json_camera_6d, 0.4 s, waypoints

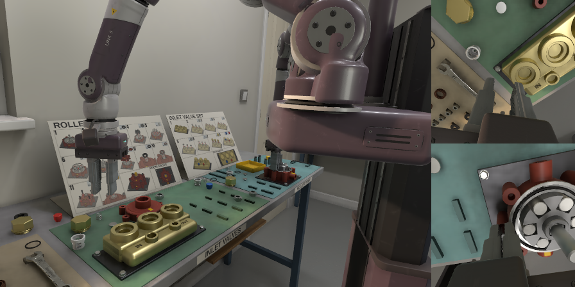R 255 100 1122, -4 98 20, 62 -14 78, 6. L -249 99 581, -5 98 20, 100 4 2, 24. Base. Camera 378, 5 -98 -20
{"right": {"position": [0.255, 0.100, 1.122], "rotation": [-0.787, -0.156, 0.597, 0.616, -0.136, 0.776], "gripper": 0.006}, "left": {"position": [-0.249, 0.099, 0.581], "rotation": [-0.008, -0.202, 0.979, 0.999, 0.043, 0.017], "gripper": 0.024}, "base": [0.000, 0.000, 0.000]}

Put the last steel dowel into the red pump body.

{"right": {"position": [0.255, 0.104, 1.123], "rotation": [-0.787, -0.157, 0.596, 0.615, -0.136, 0.776], "gripper": 0.000}, "left": {"position": [-0.250, 0.099, 0.581], "rotation": [-0.008, -0.202, 0.979, 0.999, 0.043, 0.017], "gripper": 0.024}, "base": [0.000, 0.000, 0.000]}
